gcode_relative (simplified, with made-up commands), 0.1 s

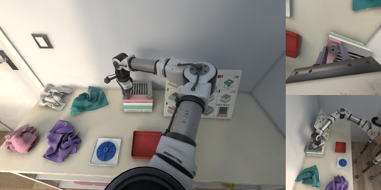R 775 124 137, -1 0 -100, 82 57 -1, 38. Base. Head 2 46. Camera 251 3 678, 70 3 -72, 4 -100 0

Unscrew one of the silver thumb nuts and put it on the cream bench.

G91 G1 X-0.3 Y-0.2 Z-0.4 A-0.1 B0.3 C-9.4 S37.8
